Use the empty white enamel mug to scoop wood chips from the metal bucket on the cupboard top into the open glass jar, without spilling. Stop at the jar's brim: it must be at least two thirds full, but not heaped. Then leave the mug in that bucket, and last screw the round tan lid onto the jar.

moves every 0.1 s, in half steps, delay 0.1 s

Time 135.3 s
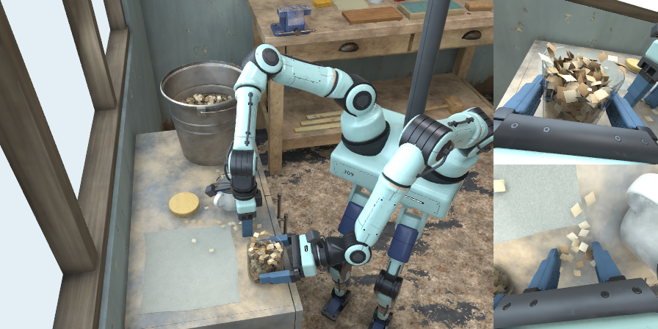C541 R492742463500600500486500599052e507650529 L501730423402521503503498600094e592654443

R500502500500500500496
hold
R500502500500500500496
hold
R500502500500500500496
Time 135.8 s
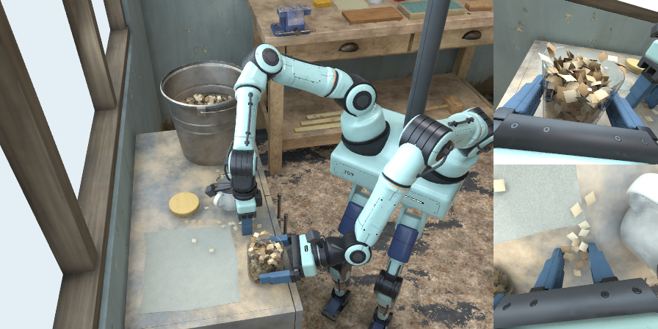C541 R492742463500600500486500599040e507650529 L501730423402521503503498600094e592654443

hold
R500502500500500500496
hold
R498502499500500500496
hold
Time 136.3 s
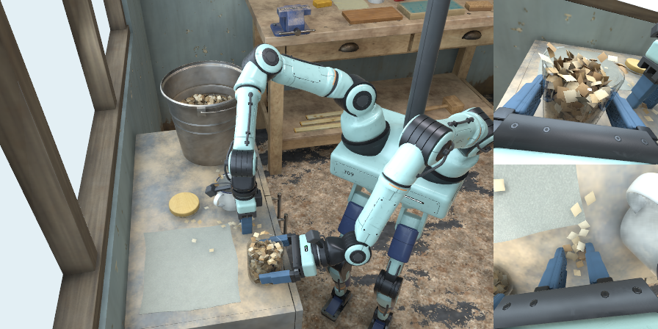C541 R492742463500600500486500599032e507650529 L501729423402521503503498600094e592654443

R498502499500500500496
hold
R500502500500500500496
hold
R500502500500500500496
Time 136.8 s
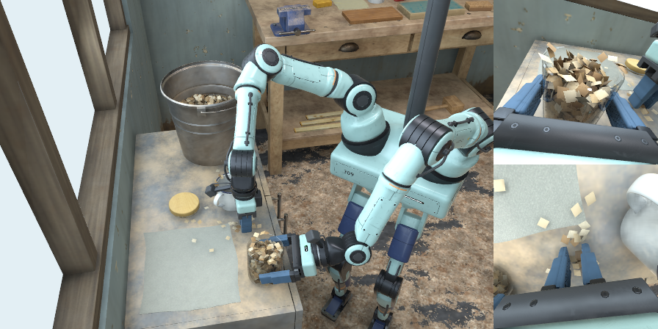C541 R492742463500600500486500599021e507650529 L501729423402521503503498600094e592654443

hold
R498502499500500500496
hold
R498502499500500500497
hold
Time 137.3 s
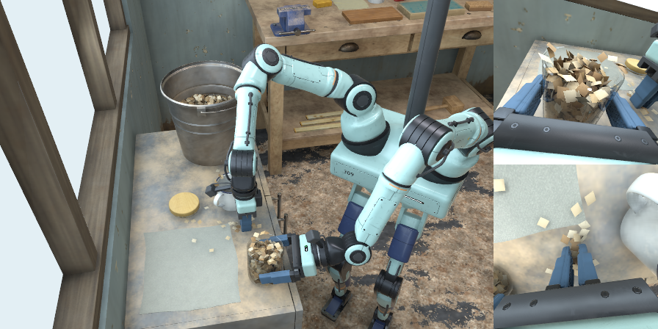C541 R492742463500600500485500599013e507650529 L501729423402521503503498600094e592654443

R500502500500500500497
hold
R500502500501500498497
hold
hold
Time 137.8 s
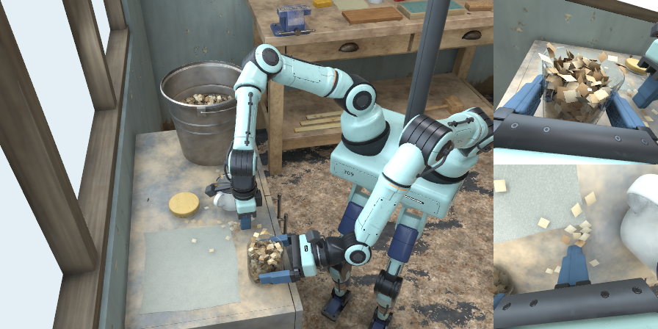C541 R492742463500600500485500599000e507650529 L501729423402521503503498600094e592654443

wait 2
R499498502
R499490502
R500482500
R500474500e504492507
R500472500e504490509
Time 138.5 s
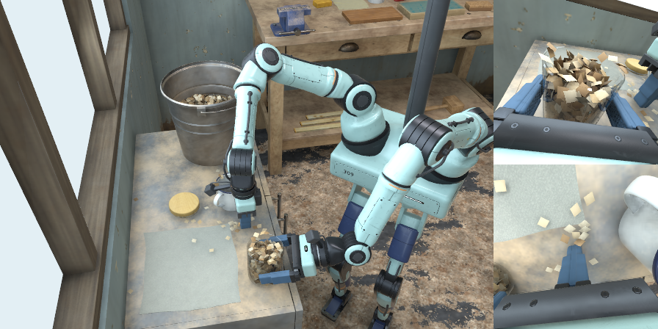C541 R492740463501600500486500599000e507650529 L501730423402521503503498600094e592654443

R500476500
R498484499
hold
hold
hold
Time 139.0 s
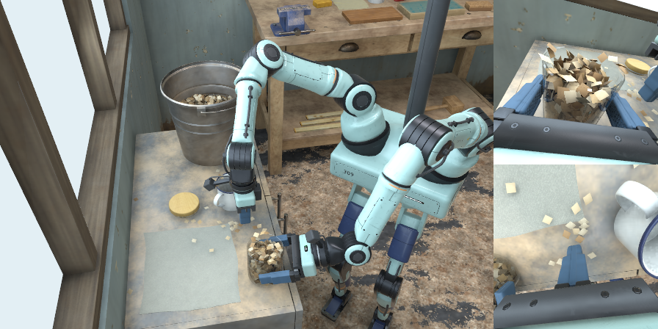C541 R492736463501600500485500599000e508648530 L501730423402521503503498600094e592654443

hold
L500500500500500500460
L500500500500500500460
L500500500500500500460
L500500500500500500490
L500498500500500500490
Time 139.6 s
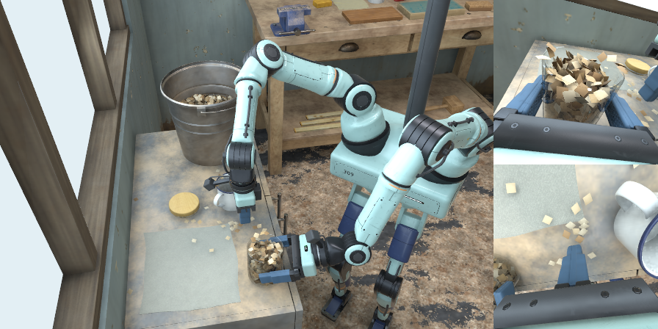C541 R492736463501600500485500599000e508648530 L501730423402521503503498600090e592654443

L504492501500500500490
L510482503
L522464509e516462511
R502500499499502502500 L538456513
R501498496499510502500 L559460519
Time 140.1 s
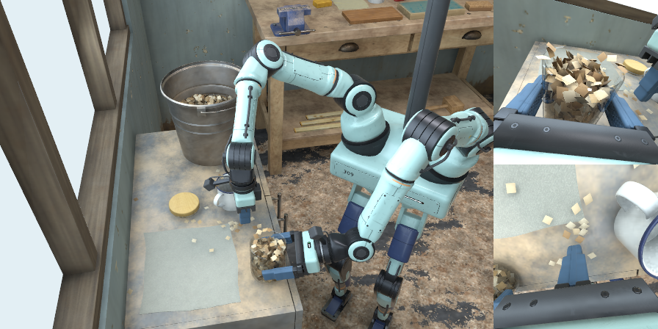C541 R492736463500600500486500599000e508648530 L505725425402522503503498600090e595648444

R502496492500518500500 L577476523
R501494488500530500500 L583492529
R503494484500538500500 L583506531
R503492482500542500500 L579516538500502500500
R504492480500542500500 L572524544500504500500
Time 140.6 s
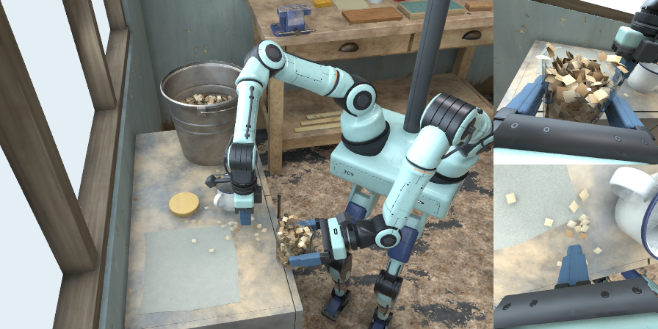C541 R492735460500600500509500600000e509647528 L523723431402522503503499600090e603640443

R504494480500544500500 L562532552500506500500e496512493
R504496480500544500500 L553540555500508500500e486524492
R502498480500544500500 L542552556500508500500e476538491
R504500480500542500500 L533560558e467552490
R504500480499542502500 L519570556e459566492
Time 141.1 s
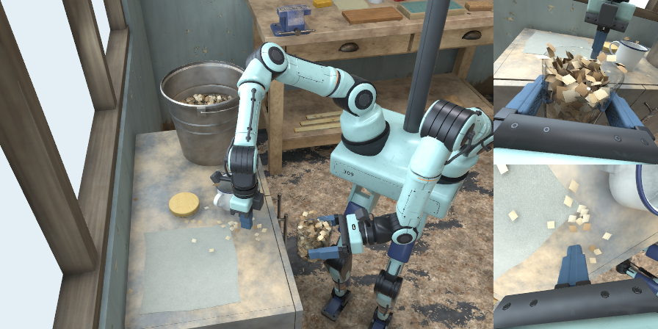C541 R493734456500600500543500590000e510647523 L534734444403522508508499600090e599646441

R503502482499544502500 L505574554e453576497
R504504480500544500500 L491578552e449582502
R504506480500544500500 L482574553e452580509
R504510480500542500500 L475562555e456570514
R503518482500540500500 L475552555e463558520
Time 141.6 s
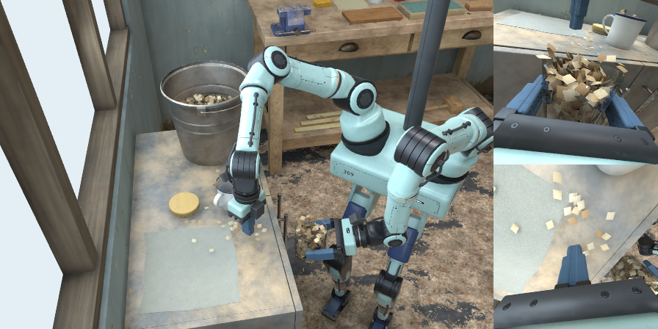C541 R494735452500600500569500573000e511647520 L533749455403522508508499600090e590660441

R502524486500532500500 L476536553e469544522
R501530490500520500500 L477526550e474532524
R501530496 L474514538e479520521
R501526498 L474508526e485512516
R500516500 L479502515e490504512
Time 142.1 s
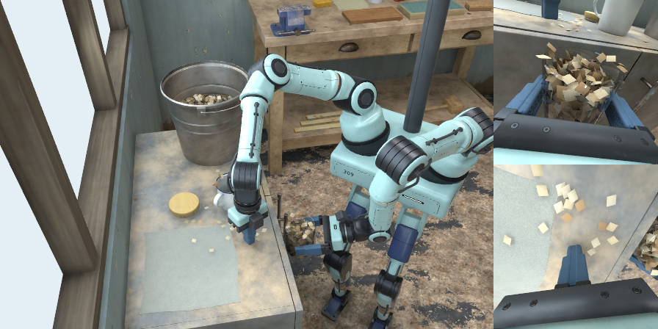C541 R494741449500600500581500558000e511651515 L526757466403522508508499600090e582670447

R499512502 L485500508
R499508502
hold
R499506502500502500500
hold
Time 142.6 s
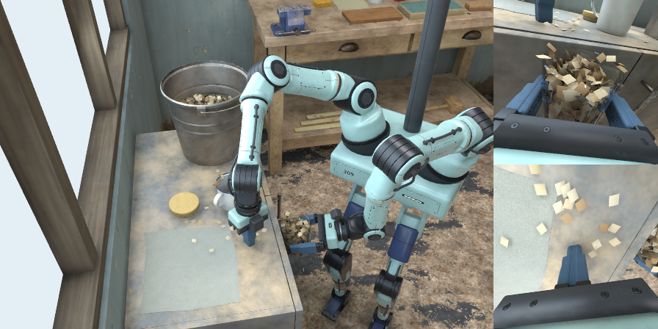C541 R494742449499600500581501559000e511652515 L525757467403522508508499600090e582670448

hold
R499504502 L498506499
R499500502 L498514499
L496520499
R501500502 L496518499
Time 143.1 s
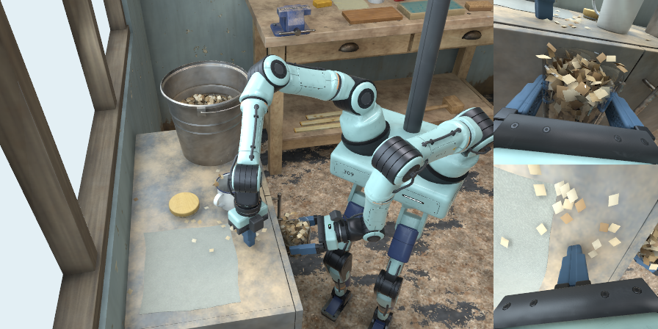C541 R494742449500600500582501558000e511651515 L524759467403522508508499600090e581673448

R510500507 L498512499
R522500517
R540500528
R557500542
R578500554e516454536
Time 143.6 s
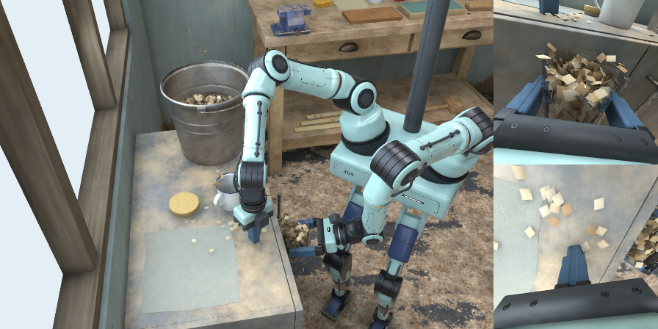C541 R499742453499600499582501558000e511649517 L524761467403522508508499600090e581674448

R595502566e522448540
R606502573
R605500575
R586496561
R558490542
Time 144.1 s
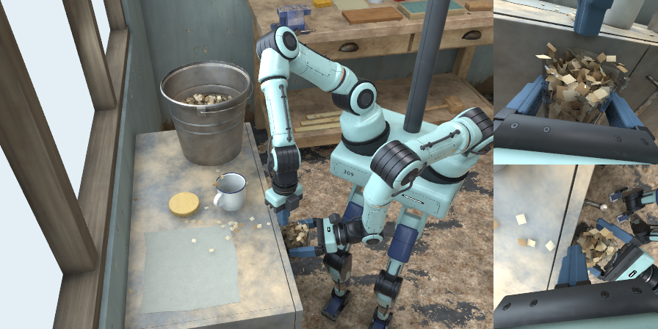C541 R522742469499600499582501558000e519634526 L524761467403522508508499600090e581674448

R529492521
hold
hold
hold
hold
R461480491500510500500
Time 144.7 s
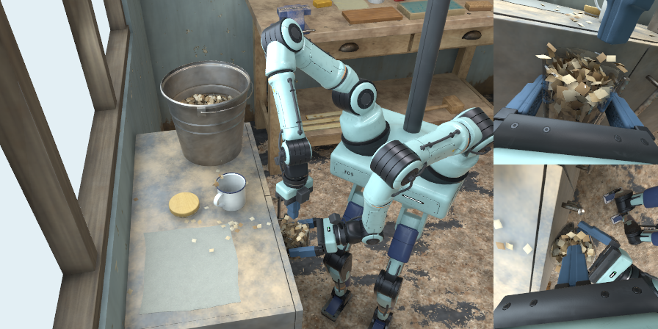C541 R526741472499600500582501558000e520632527 L524761467403522508508499600090e581674448

R423460479500520500500
R391454472500530500500
R384464470501534498500
R379482471501536498500
R377496470500536500500
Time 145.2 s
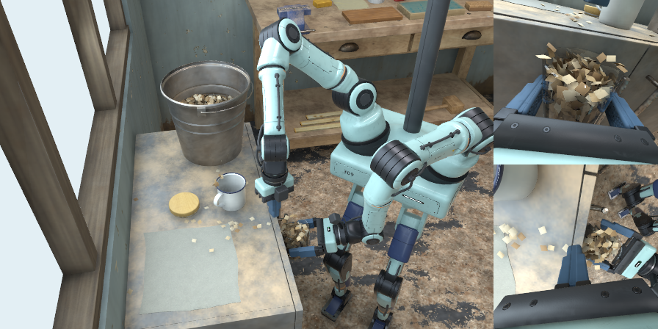C541 R507733467500600500591500541000e517635528 L524761467403522508508499600090e581674448

R377514470502534501500e460564474
R384526470502532501500
R401534475500526500500
R426534482499518502500
R457530490499510502500
